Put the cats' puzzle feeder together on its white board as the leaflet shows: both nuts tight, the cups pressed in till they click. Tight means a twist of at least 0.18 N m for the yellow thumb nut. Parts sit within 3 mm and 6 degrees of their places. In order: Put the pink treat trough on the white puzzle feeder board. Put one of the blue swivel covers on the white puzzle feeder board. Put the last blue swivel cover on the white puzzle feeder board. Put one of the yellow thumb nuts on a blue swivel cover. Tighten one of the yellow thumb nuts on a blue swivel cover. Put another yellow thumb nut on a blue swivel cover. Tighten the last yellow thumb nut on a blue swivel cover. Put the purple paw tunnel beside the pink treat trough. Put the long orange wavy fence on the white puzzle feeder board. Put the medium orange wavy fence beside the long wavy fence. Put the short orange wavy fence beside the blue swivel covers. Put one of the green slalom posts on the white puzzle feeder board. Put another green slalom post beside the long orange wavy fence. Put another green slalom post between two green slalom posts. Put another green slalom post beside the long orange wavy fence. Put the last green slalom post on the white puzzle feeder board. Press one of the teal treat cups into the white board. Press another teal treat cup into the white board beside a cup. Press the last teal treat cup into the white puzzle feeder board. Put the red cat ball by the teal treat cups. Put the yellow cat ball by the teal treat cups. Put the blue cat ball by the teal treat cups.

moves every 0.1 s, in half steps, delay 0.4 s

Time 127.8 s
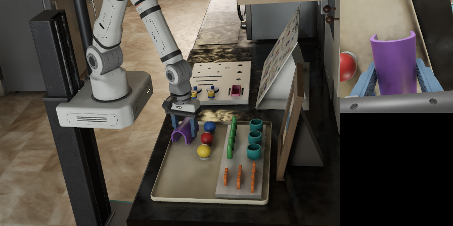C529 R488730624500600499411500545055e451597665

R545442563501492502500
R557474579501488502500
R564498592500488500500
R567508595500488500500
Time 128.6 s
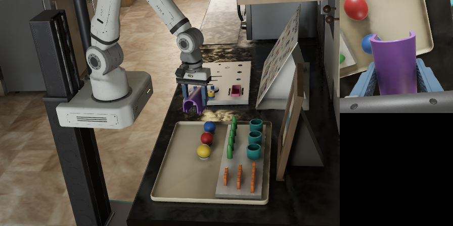C529 R501712643499600498408500539055e445590681

R567508595502488499500
R568508594502488499500
R568510594502486499500
R567512595502488499500
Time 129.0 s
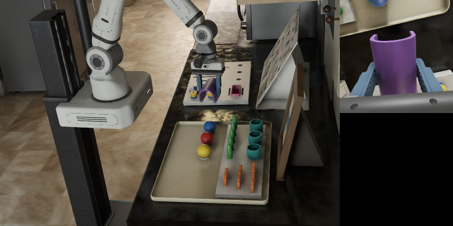C529 R514714663500600498405500530055e451591687

R563518590502488499500
R557526582502492499500
R544532562502494499500
R525534534
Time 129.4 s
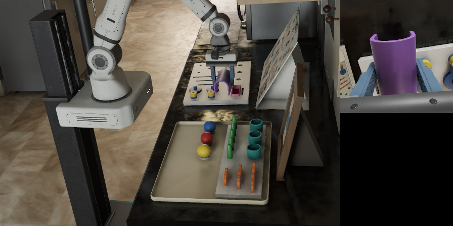C529 R528715682500600499402500521055e459593693

R508524511
R501512502
hold
hold
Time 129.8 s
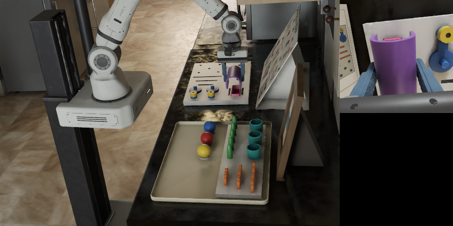C529 R538720696500600499401500516055e469598699

hold
R497500500
R498504501
R500508500
R500512500498500501500
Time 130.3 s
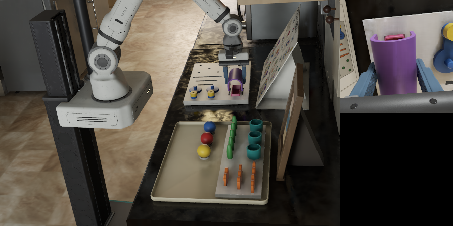C529 R539723697501600500401501516055e472600700

R500512500
R498512501
R500512500
R500512500
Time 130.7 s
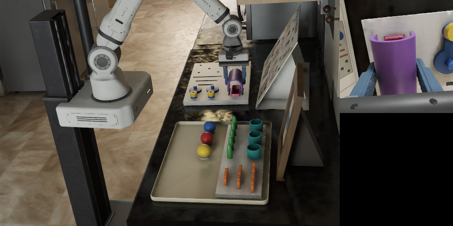C529 R539725697500600499401500516055e473601700

R500510500
R500510500
R500512500
R500512500
